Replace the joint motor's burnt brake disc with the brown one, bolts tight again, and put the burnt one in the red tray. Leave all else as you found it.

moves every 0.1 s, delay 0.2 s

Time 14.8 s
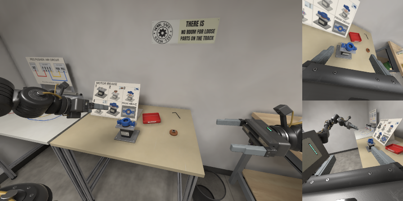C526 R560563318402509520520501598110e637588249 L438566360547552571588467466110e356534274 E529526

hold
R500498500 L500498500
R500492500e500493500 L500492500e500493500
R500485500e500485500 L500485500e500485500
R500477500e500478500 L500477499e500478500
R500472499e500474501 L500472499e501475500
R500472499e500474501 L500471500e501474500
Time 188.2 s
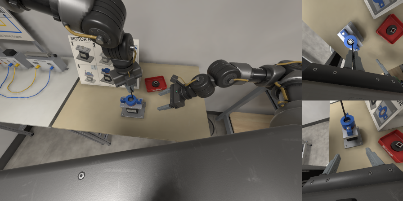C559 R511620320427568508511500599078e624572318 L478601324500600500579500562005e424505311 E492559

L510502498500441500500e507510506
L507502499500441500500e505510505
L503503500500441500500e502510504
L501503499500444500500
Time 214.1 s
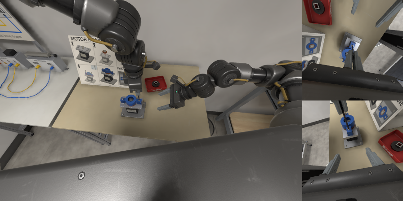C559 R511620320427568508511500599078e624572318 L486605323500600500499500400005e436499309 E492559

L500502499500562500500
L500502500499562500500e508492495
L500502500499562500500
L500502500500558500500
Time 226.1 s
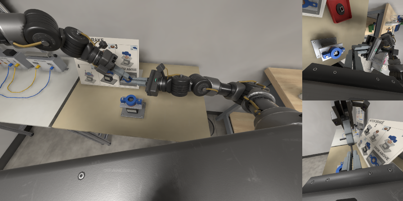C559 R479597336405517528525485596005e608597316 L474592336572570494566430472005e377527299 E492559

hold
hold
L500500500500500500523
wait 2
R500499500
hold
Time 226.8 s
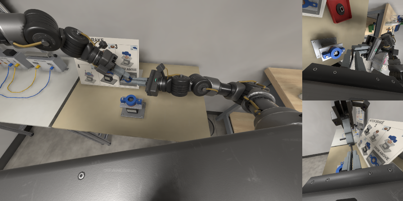C559 R479597336405517528525485596005e608597316 L474592337572570494566430472021e377527299 E492559

hold
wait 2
L497496500
L491490500
L482484501
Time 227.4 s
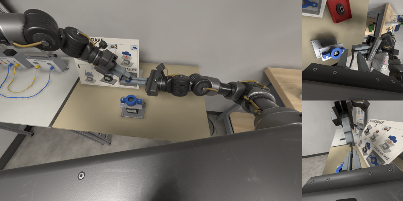C559 R479597336405517528525485596005e608597316 L474592337572570494566430472028e377527299 E492559

L474480501
R505503503499502499500 L467481500
R515508511496506498500 L460486497
R527514520493510496500 L454492495e478494473
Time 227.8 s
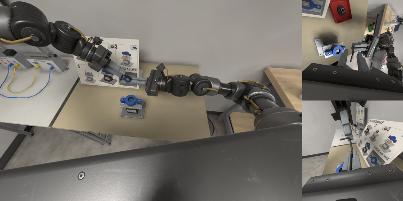C559 R479597336405517528525485596005e608597316 L468587337572570494566430472028e373524295 E492559

R537520527491513494500 L451495493e478495471
R543523530491515492500 L454498493e481496474
R546524532490516492500 L460499494
R547524532490516492500 L473499496
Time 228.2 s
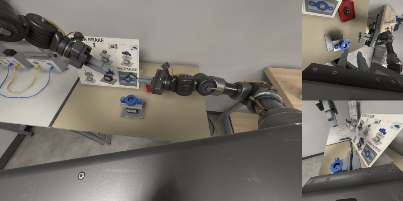C559 R488602342410524536535491593005e614594314 L451583335572569494566430472028e365522285 E492559

R547524532489516492500 L487500498
R546524531489516492500e518480496 L497500500
R547524531490516492500e515481497
R546524531490516492500e512482499
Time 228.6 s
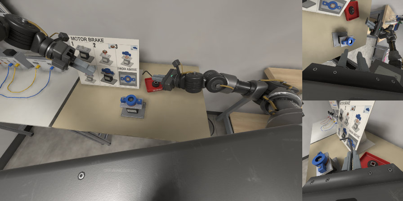C559 R506611355422539550553499584005e624588310 L440582334572569494565430472028e360522278 E492559

R546524530490516492500
R547524530489516492500
R547524529489516492500
R547523529490516492500
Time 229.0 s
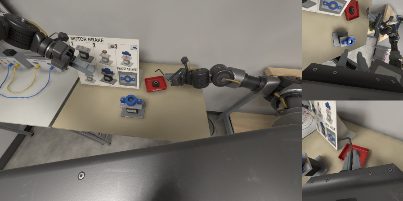C559 R524620367439554558570503571005e629581309 L439582334572570494566430472028e360522278 E492559

R547523529490516492500
R547524529490516492500
R547523529490516492500
R546523528490516492500
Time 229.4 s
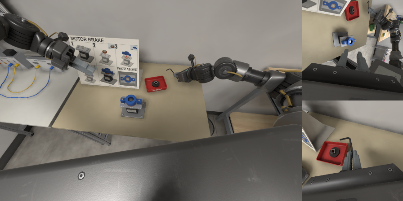C559 R542630378458567561584504554005e630577310 L439582334572570494566430472028e360522278 E492559

R544522526490515493500
R534523520492512494500
R519522511
R507521504499503498500
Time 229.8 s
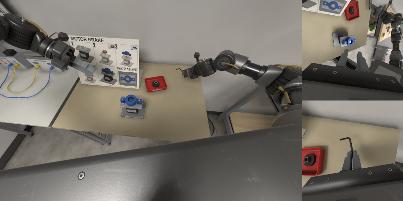C559 R560639389477579558594502535005e627576313 L439582334572570494566430472028e360521278 E492559

R501519500
R500515499
R500510499
R500505500
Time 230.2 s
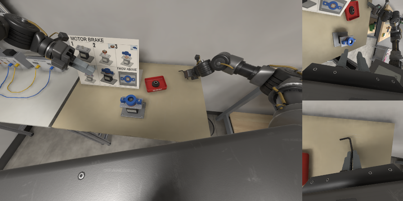C559 R565647392484581556596500529005e625578315 L439582334572570494566430472028e360522278 E492559

R500502500
hold
hold
R500501499499500500525
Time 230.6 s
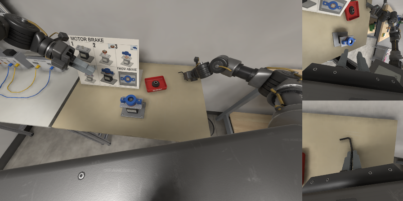C559 R565650392484581556596500529005e624580314 L439582334572570494566430472028e360522278 E492559

hold
hold
hold
hold
hold
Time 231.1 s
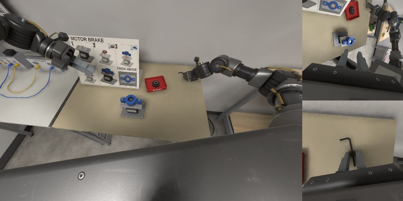C559 R565650392484581556596499528027e624580314 L439582334572570494566430472028e360522278 E492559

R499495499
R500485496
R502473494500500500530
R503465490e511479499
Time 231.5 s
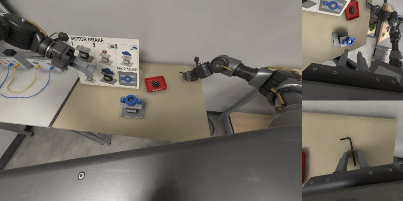C559 R565649391484582555596500529030e624579314 L439582334572570494566430472028e360522278 E492559

R503460488
R504456486
R504453485
R505451485500500500500
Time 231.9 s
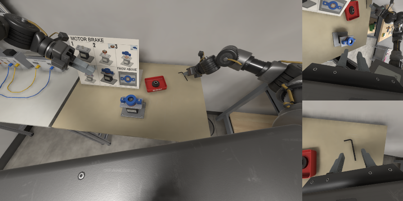C559 R566635388484581556596500529059e628573314 L439582334572570494566430472028e360521278 E492559

R504461488
R503479493
R500494498
hold
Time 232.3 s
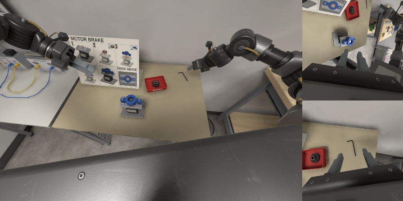C559 R568619382484581556596500529060e632564313 L440582334572570494566430472028e360522279 E492559

hold
hold
hold
hold
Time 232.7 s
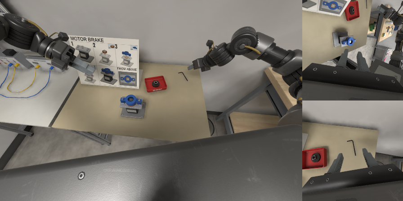C559 R568618382484581556596500529060e632563313 L439582334572570494566430472028e360521278 E492559

hold
hold
hold
hold
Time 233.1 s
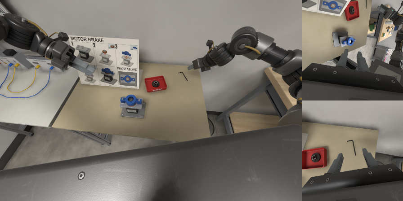C559 R568618382484581556596500529060e632563313 L439582334572570494566430472028e360521278 E492559

hold
hold
hold
hold
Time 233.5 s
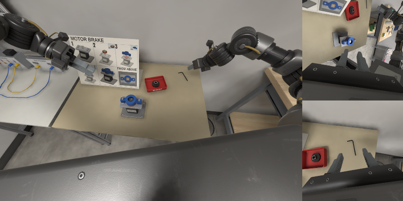C559 R568618382484581556596500529060e632563313 L439582334572570494566430472028e360521278 E492559

hold
hold
hold
hold
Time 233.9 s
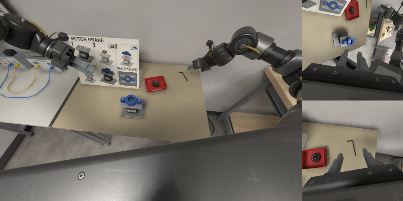C559 R568618382484581556596500529060e632563313 L439582334572570494566430472028e360521278 E492559

done
